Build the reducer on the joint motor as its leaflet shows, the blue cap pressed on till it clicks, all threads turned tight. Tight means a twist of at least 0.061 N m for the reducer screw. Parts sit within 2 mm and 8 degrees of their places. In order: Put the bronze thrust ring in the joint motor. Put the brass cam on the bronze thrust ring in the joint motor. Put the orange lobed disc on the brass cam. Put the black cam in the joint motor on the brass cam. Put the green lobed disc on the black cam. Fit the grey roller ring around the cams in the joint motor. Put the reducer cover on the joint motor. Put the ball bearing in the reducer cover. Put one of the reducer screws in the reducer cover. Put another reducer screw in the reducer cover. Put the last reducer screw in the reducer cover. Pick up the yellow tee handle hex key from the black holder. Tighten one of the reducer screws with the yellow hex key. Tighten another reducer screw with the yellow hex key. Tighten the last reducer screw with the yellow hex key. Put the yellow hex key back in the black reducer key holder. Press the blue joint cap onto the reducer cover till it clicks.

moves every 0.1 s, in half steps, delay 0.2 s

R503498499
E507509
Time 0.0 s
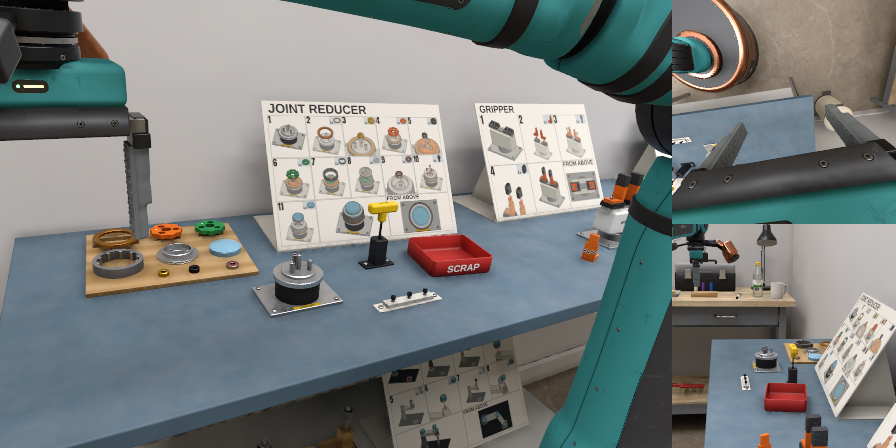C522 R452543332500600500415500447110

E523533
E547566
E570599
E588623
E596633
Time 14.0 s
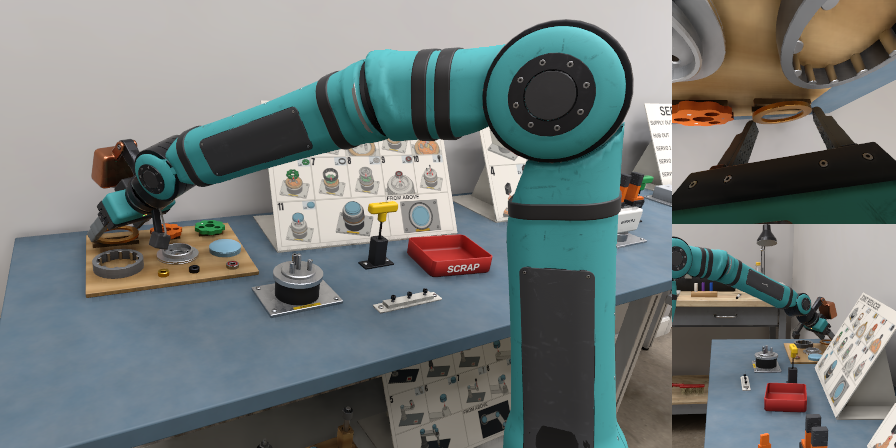C522 R407594457439567542443500418076

R617462455
R623466453500504500500
R626470453
R626472449500504500500
R627472450
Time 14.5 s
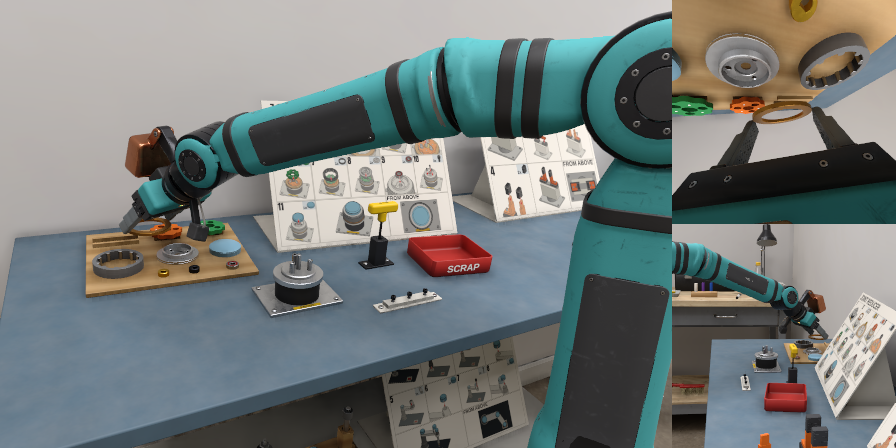C522 R432586447440567544441500419076

R627470450500504500500
R628470451
R628470450500504500500
R627472450
R625472450499504498500
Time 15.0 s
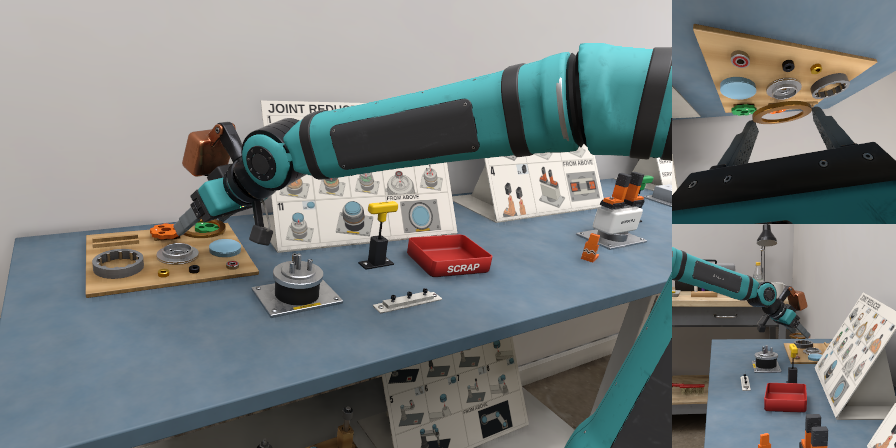C522 R456581438440566545440500420076

R622474452
R616476454
R602484459500502500500
R584492465
R560502473
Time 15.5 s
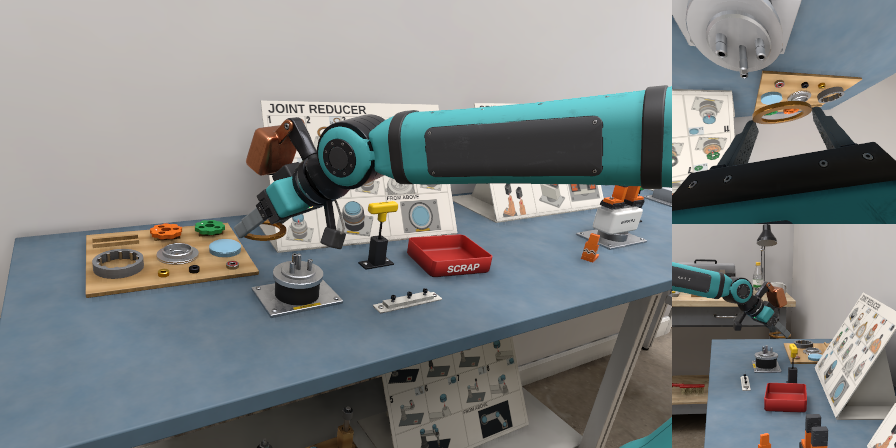C522 R481575428441567546438500421076

R540510483
R521510491
hold
hold
hold
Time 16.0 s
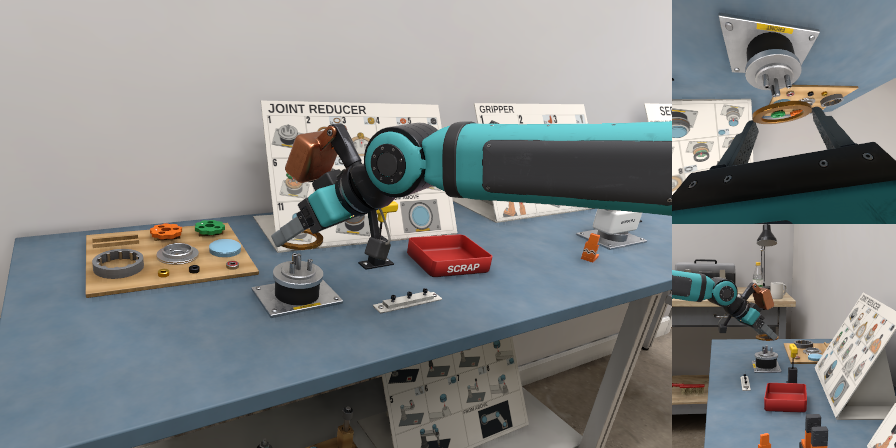C522 R492576424441567546438500422076

hold
hold
R499498498
hold
hold
R499498498
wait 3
R502512499
R504526499
R504536499
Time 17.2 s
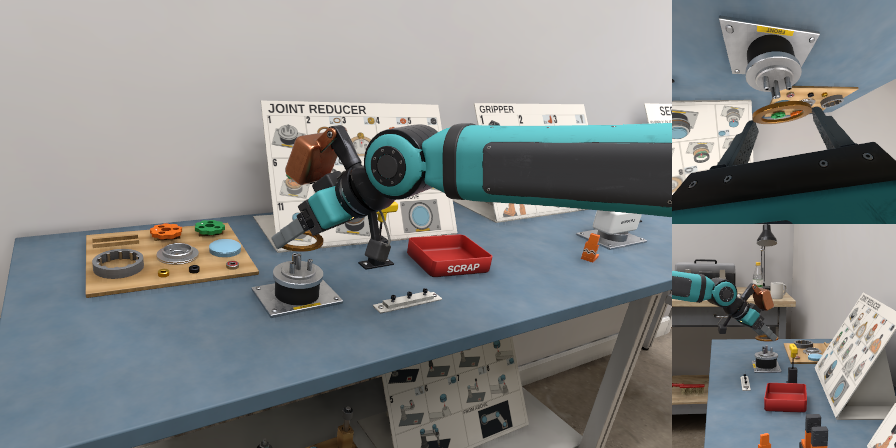C522 R492577423442567546438500422076

R504536499
R502532499
R502532499
R500530500
R500530500
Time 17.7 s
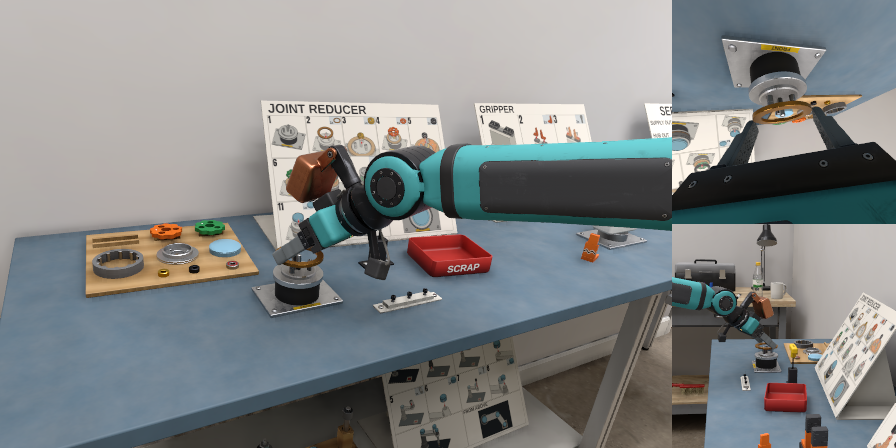C522 R492585423442567546438500422076

R502526499
R502518499
R502510499
hold
hold
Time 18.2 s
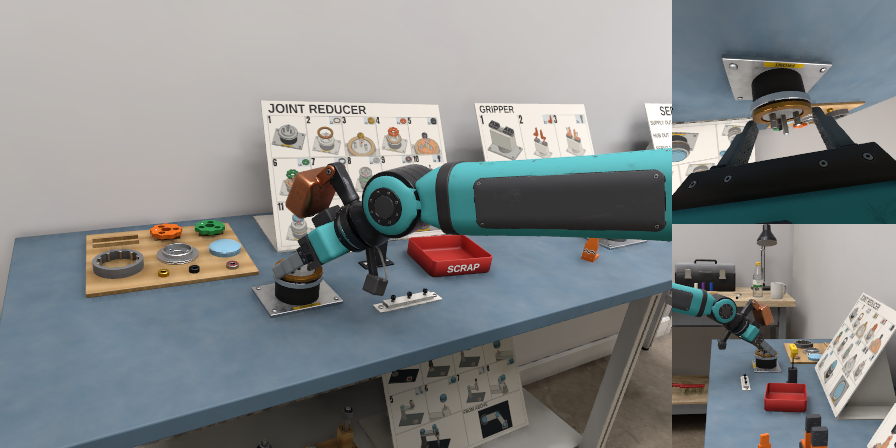C522 R492590424441567546438500422076

hold
R499500498500500500511
hold
hold
hold
R502492499
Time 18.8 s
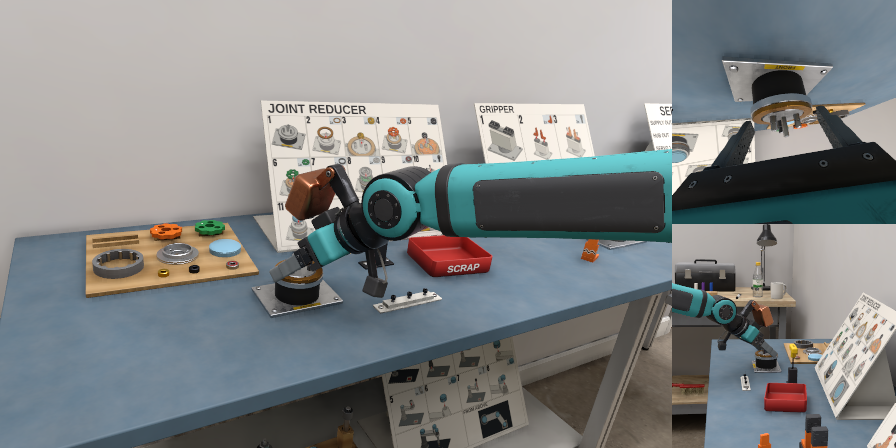C522 R492590424442567546438500422087

R502480499
R502460499
R500438500
R483434501498496497500
R451450503491490489500
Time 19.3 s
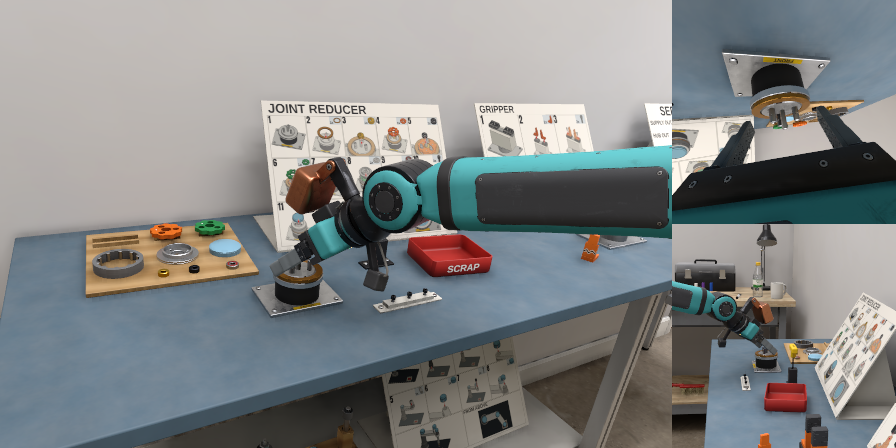C522 R492585424441567546438500422087

R425476505488482481460
R412496506485478476460
R416508506483474473460
R423514503484472472478
R428516502484472470500
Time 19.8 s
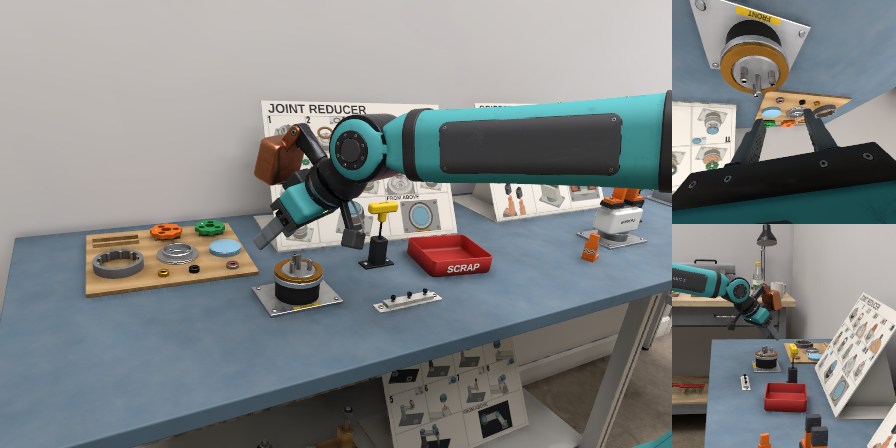C522 R479579425446577534448501415039

R432516501484472472500
R436516501485472470500
R437514502487472471500
R439514503489472468500
R438514505491472469500
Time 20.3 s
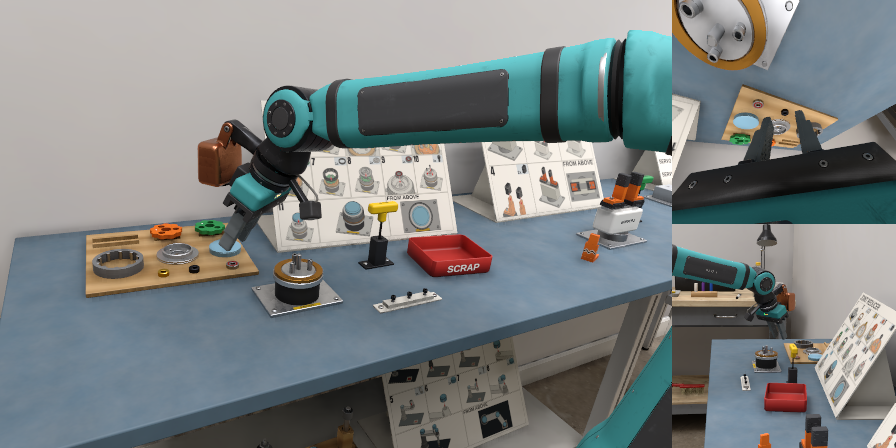C522 R464583425460590515466500406031

R437514505492472467500
R438514506493472467500
R434516507495472466500
R432518508496472468500
R430520508496474470500
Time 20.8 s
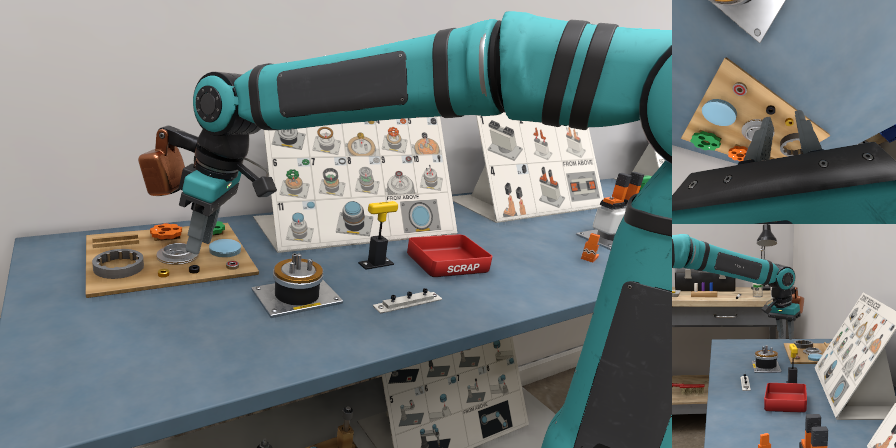C522 R450587427481598503486501401031

R434522508497476472500
R446524507499482480500
R464524505500490488500
R482518504
R494508502500498498500
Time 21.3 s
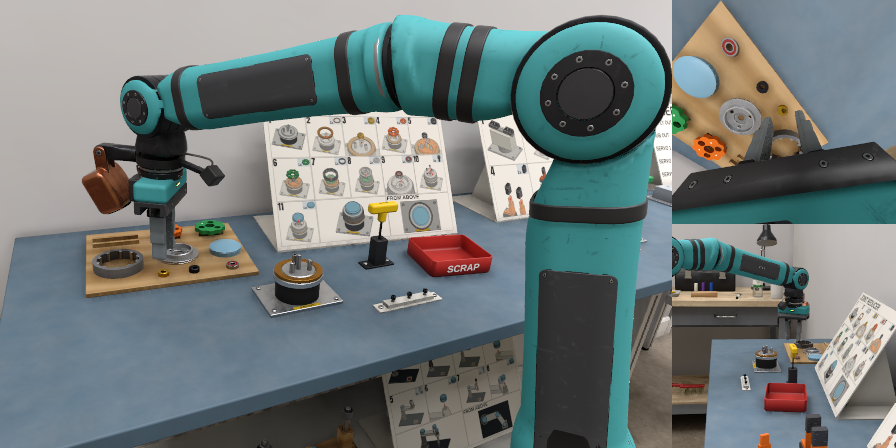C522 R437592429499600500502500400031

hold
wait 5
R504496500
hold
hold
hold
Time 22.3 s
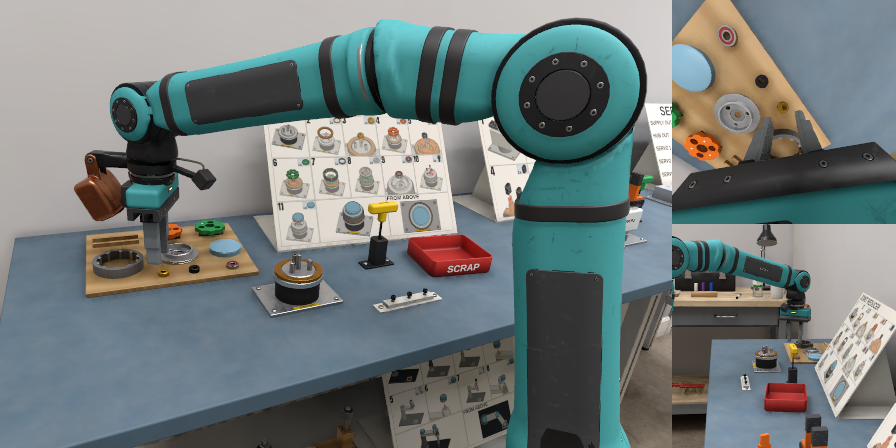C522 R436593429500600500503500400031

R502510498500498500500
R502524498500494500500
R502532498
R504530500500494502500
R504524500
R504518500
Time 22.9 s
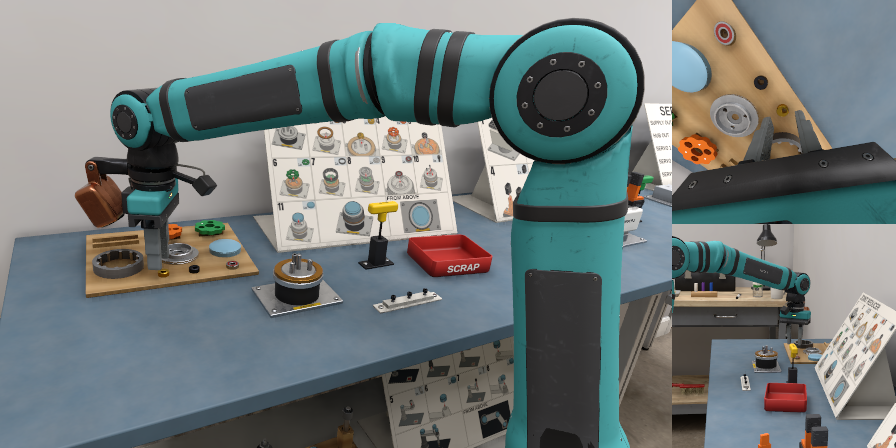C522 R436597429500600500506500400031

R502510500500500500500
R502504498
hold
hold
R502498500500500500469
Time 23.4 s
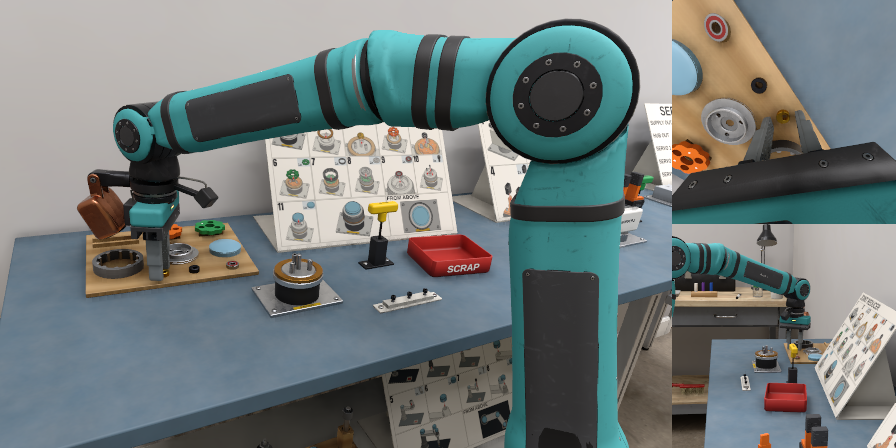C522 R436601429500600500507500400031

hold
hold
hold
R502492498
R502482498
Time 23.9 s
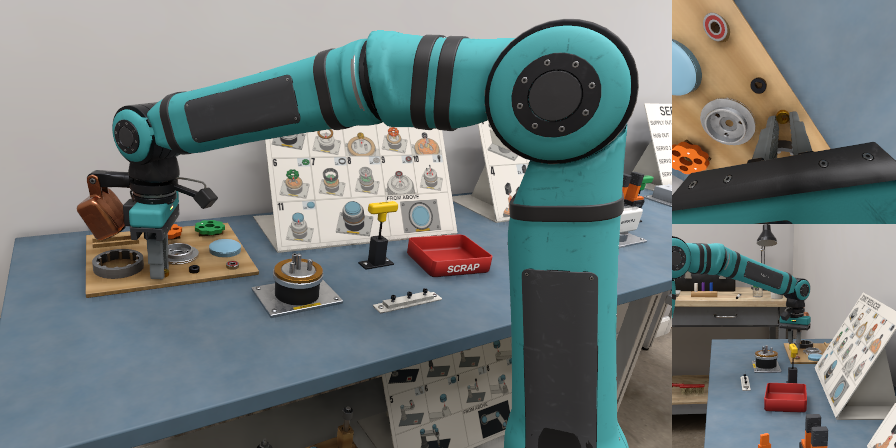C522 R436601429500600500507500400017

R508464499500502500500
R520444499500508500500
R536434496500518500500
R558436495500530500500
R572448494500540500500
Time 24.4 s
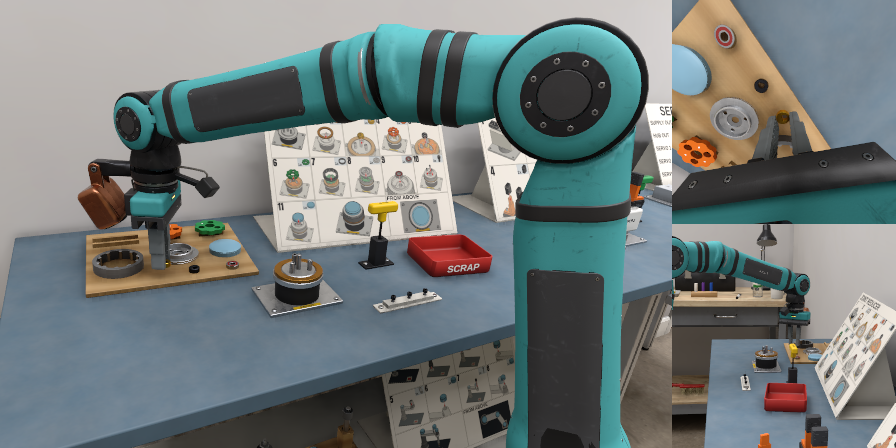C522 R440592429500600500500500400017

R580458492500546500500
R578470493500548500500
R578478492500548500500
R576482493500548500500
R575482494502548499500
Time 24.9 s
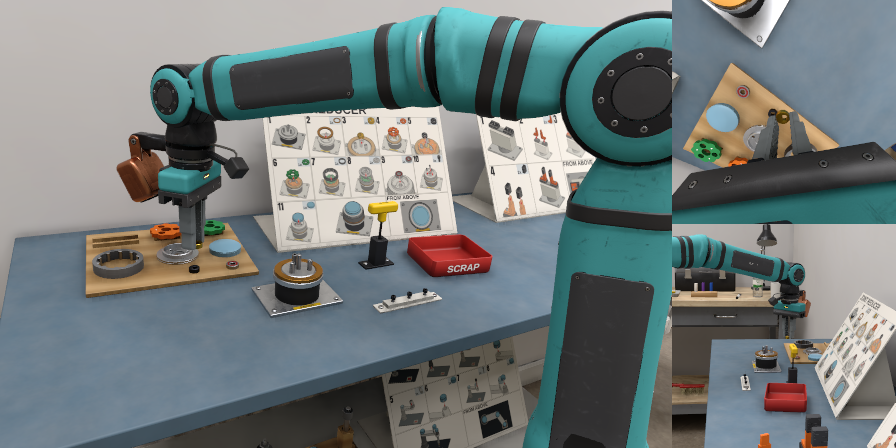C522 R454586427500600500471500404017

R572484493502546499500
R572484493500546500500
R574486493500546500500
R575484494500548500500
R578484494500548500500
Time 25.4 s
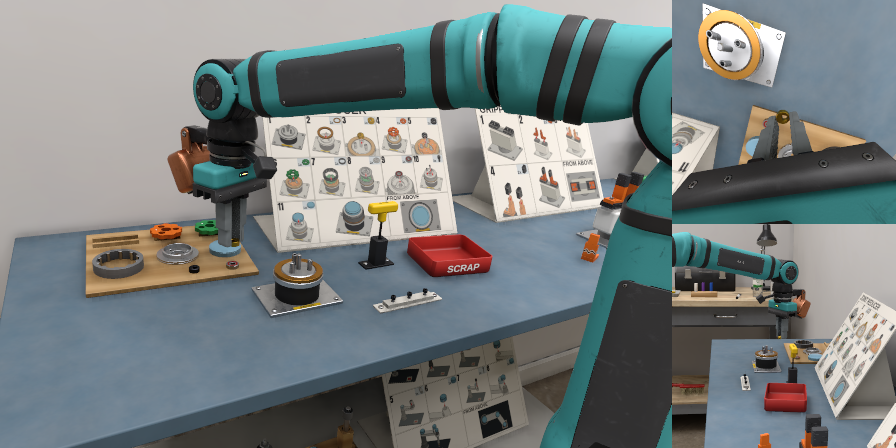C522 R469583426500600500440500420017

R581484493500548500500
R585488491501546499500
R584492491501542498500
R573500492500534497500
R557508494500522500500
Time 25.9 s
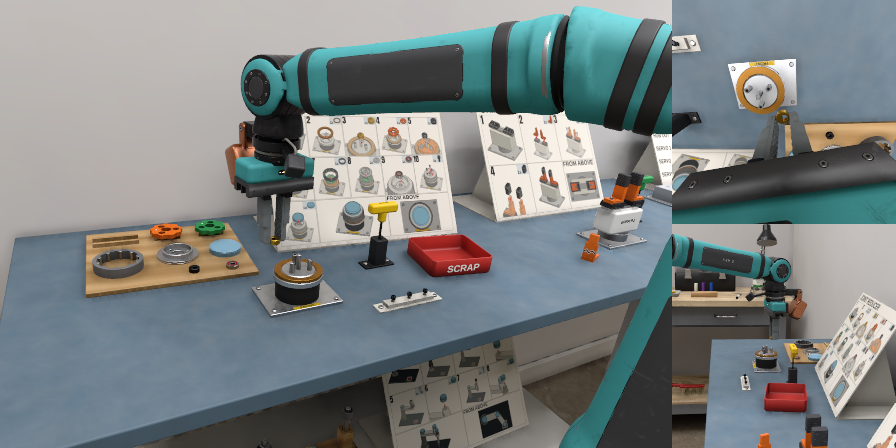C522 R486580425500600500416500445017

R534512497
R517506498500504500500
hold
hold
hold
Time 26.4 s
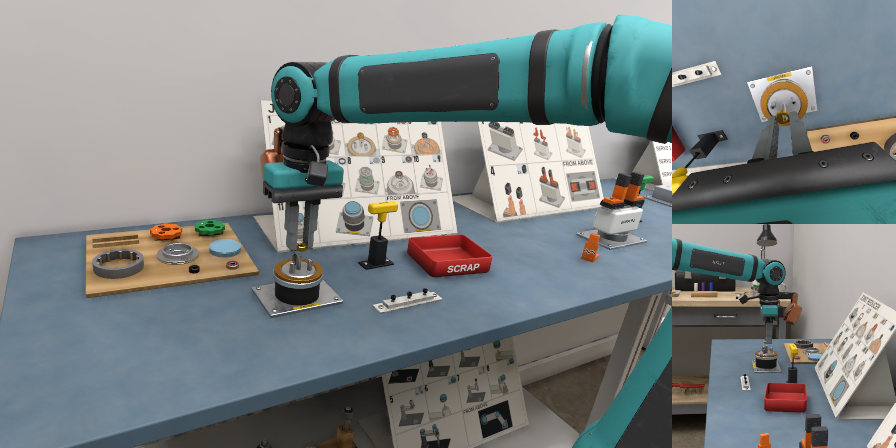C522 R493582424500600500411500454017

R501504498
R501510498
R501514498
R501514498
R501516498
R501520498
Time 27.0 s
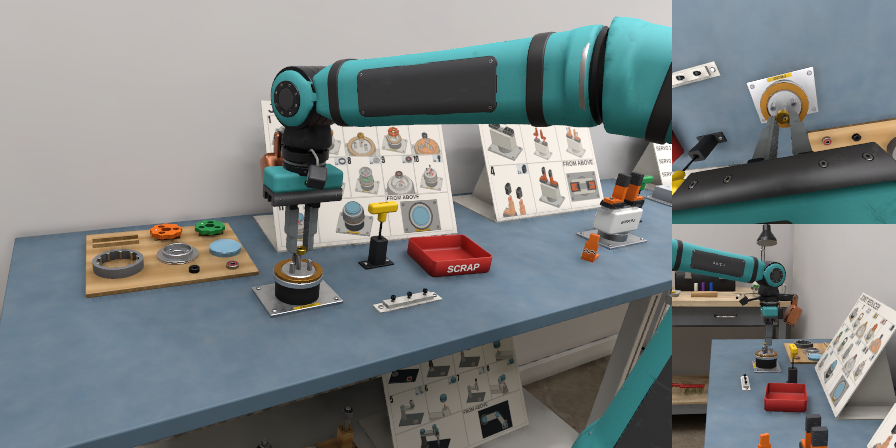C522 R493584424500600500411500454017

R501526498
R501526498
R503520499
R503516499
hold
